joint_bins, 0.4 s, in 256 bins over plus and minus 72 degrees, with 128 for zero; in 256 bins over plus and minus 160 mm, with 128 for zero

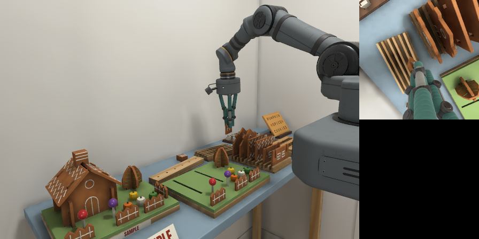R joints 56 -39 52 67 -24 69 45, 602 -287 150, 1 -9 -100, -98 -22 1, 13. Torso joints 855. Base. Camera -9 572 381, 72 -66 -19, -68 -73 -4

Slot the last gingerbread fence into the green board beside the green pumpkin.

138 113 113 151 133 119 105 16 128 128 128 128
